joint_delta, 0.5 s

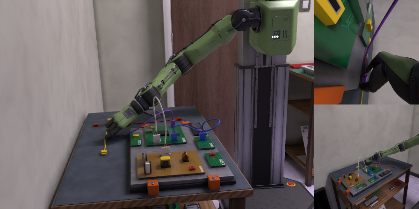R joints 2 57 58 -42 18, 377 -771 795, -30 -68 -67, 90 -44 5, 21, tips 15 22 125, 15 72 125, 6 43 74, -10 41 66. Torso joints 658. Base. Camera 1671 -613 1271, -96 3 -27, 4 100 -5

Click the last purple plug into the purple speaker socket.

R500500500500500488t500509500i500492500m500500500r500500500 B500500500
